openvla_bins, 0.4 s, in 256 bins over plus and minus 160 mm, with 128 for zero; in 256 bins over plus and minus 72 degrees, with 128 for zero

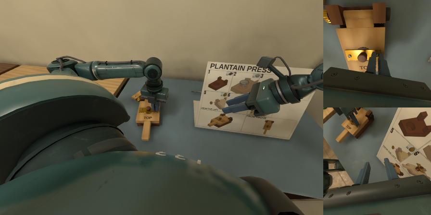R 236 -4 378, -48 27 83, 62 -57 54, 38. L -30 4 531, 0 67 74, 96 20 -18, 7. Base. Head 42 48. Camera 466, 0 -67 -74

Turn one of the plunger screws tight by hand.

128 128 128 128 128 128 88 128 128 128 128 184 190 0 128 128 128 128 128
